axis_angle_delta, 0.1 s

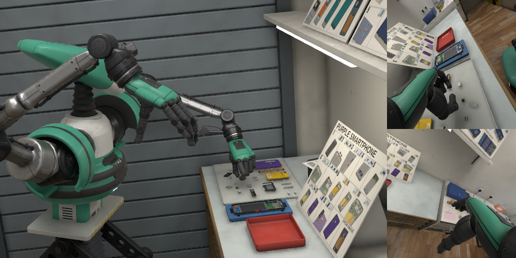R 414 -413 1301, 0 0 -100, 100 0 0, 96, tips 15 -12 123, 21 106 124, 4 106 125, -13 107 122, -28 104 102. L 390 416 893, 1 0 -100, -56 83 -1, 7, tips 18 -32 106, 18 -63 108, 6 -44 74, -10 -40 66, -21 -39 59. Base. Camera 797 -1554 1650, -26 93 -27, 96 25 -9

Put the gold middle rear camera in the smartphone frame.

right position: 0.0 0.0 0.0
left position: -0.9 1.0 -0.8; rotation: 0.00 0.00 -1.00 10.0; gripper: 0.6; index: -0.1 0.1 0.0; middle: 0.0 0.0 0.0; little: 0.0 0.0 0.0
